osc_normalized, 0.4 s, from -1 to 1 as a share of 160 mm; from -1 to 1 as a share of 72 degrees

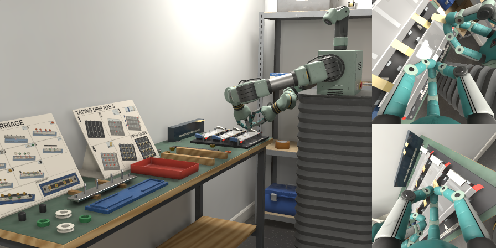R 491 -99 78, 83 -3 -55, -55 3 -83, 0, tips 0 -8 147, 6 4 146, -7 4 146. L 477 2 69, -17 -58 -80, -36 -72 59, 1, tips 0 9 146, 11 2 147, 0 -5 145. Base. Camera -338 2470 505, 43 -89 -16, -90 -43 0

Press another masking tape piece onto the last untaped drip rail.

[-0.220, 0.056, -0.112, 0.004, 0.015, -0.005, 1.00, 0.000, 0.000, 0.000, 0.000, 0.000, 0.000, 0.000, 0.000, 0.000, -0.002, -0.069, -0.014, 0.000, 0.000, 0.000, 1.00, 0.000, 0.000, 0.000, 0.000, 0.000, 0.000, 0.000, 0.000, 0.000, 0.000, 0.000, 0.000]
